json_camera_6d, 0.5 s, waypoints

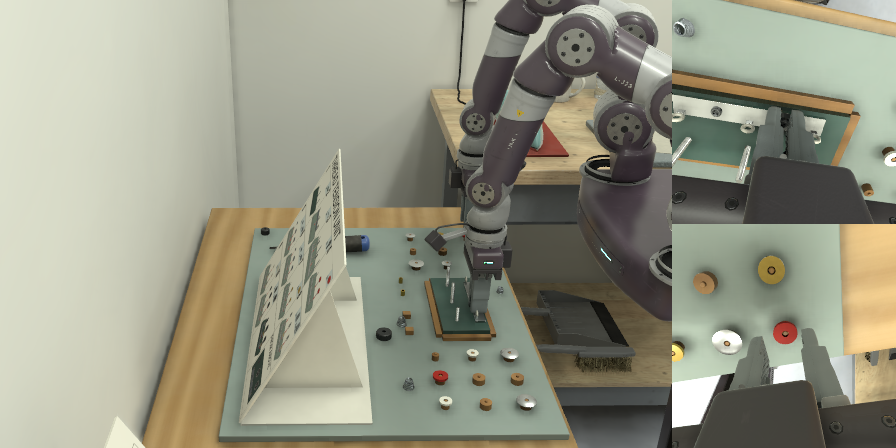R 276 -8 1650, 0 90 44, -1 -44 90, 32. L 248 138 1390, -1 90 45, 1 45 -90, 8. Base. Camera 781, 0 -90 -44
{"right": {"position": [0.276, -0.008, 1.650], "rotation": [-1.000, -0.001, -0.007, -0.006, -0.440, 0.898], "gripper": 0.032}, "left": {"position": [0.248, 0.138, 1.390], "rotation": [1.000, 0.001, 0.013, 0.011, 0.446, -0.895], "gripper": 0.008}, "base": [0.000, 0.000, 0.000]}

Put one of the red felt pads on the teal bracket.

{"right": {"position": [0.276, -0.008, 1.650], "rotation": [-1.000, -0.001, -0.007, -0.006, -0.439, 0.898], "gripper": 0.032}, "left": {"position": [0.247, 0.137, 1.390], "rotation": [0.960, 0.132, -0.247, -0.280, 0.422, -0.863], "gripper": 0.023}, "base": [0.000, 0.000, 0.000]}
